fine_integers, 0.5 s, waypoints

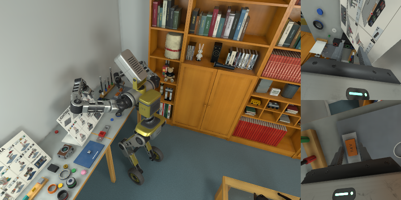R 527 -242 55, 11 -33 -94, -95 -32 0, 45. L 442 225 244, 11 -33 -94, 95 32 0, 45. Base. Camera -739 913 1227, 46 -63 -62, -79 -61 3
52673,-24164,5497,23607,-16992,4206,4498,44235,22453,24424,16557,23048,-2958,4489,0,0,0

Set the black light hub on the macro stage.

52673,-24164,6497,23679,-16903,4117,4498,44278,22466,24513,16638,23090,-2857,4489,-7,4,1
